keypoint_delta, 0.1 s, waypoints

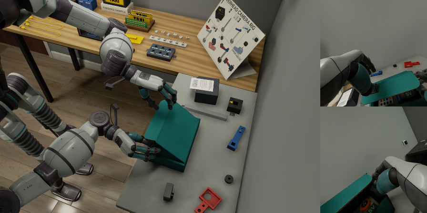R -19 900 512, 93 37 0, 11 -29 -95, 0, tips 26 49 153, 30 73 156, 7 64 153. L 12 798 653, 42 88 -22, -87 46 20, 44, tips 21 -26 153, 30 -90 155, 6 -90 154. Base. Camera 1008, 0 78 63, 100 0 0

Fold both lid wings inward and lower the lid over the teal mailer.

R502501501497503505499501497t500499500i500501500m500501500 L501516464498501524489510513t500500500m500500500 B500500500
